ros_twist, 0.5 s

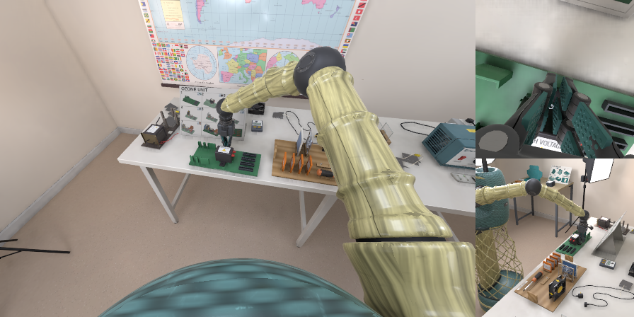R 893 15 65, 0 0 -100, -26 -96 0, 8. Camera 131 -5 731, 70 -4 -72, -5 -100 0

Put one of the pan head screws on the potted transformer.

twist: {linear: {x: 0.003, y: -0.004, z: -0.014}, angular: {x: -0.01, y: -0.01, z: -0.01}}
gripper: {position: 0.000}
